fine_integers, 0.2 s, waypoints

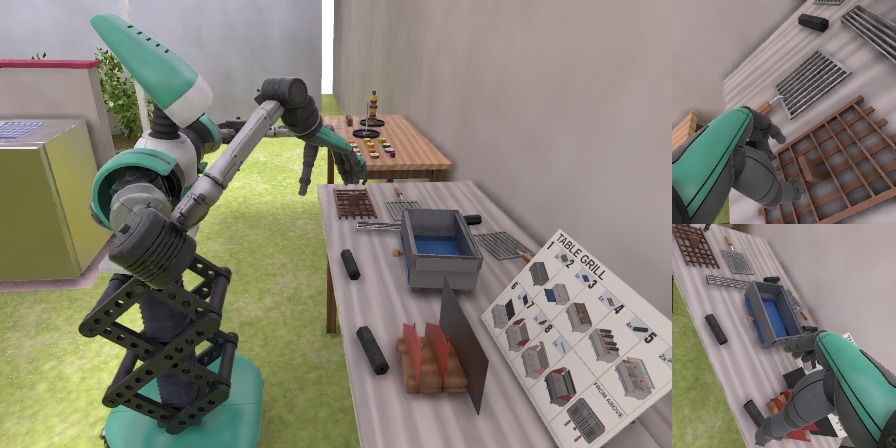R 433 -247 385, 1 0 -100, 82 58 1, 96, tips 15 -12 123, 21 106 124, 4 106 125, -13 107 122, -28 104 102. L 604 491 95, 1 0 -100, -100 1 -1, 34, tips 15 -13 124, 15 -81 125, 6 -43 74, -10 -40 66, -21 -39 59. Base. Camera 372 -1067 709, 9 89 -45, 100 -9 2
43319,-24710,38465,14419,27862,100,9600,1494,-1204,12306,2111,10565,12424,395,10633,12532,-1254,10668,12163,-2814,10436,10223,60430,49143,9491,-22019,22307,-124,3403,1483,-1304,12438,1500,-8079,12548,581,-4334,7429,-993,-4046,6631,-2100,-3943,5927,0,0,0

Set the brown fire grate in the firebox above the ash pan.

43309,-24673,38466,14450,27859,70,9600,1492,-1200,12307,2112,10562,12425,393,10631,12533,-1256,10666,12164,-2816,10434,10224,60308,49140,7851,-22023,22306,-122,3415,1486,-1286,12438,1504,-8106,12547,628,-4335,7439,-998,-4050,6650,-2142,-3944,5867,-10,0,-1
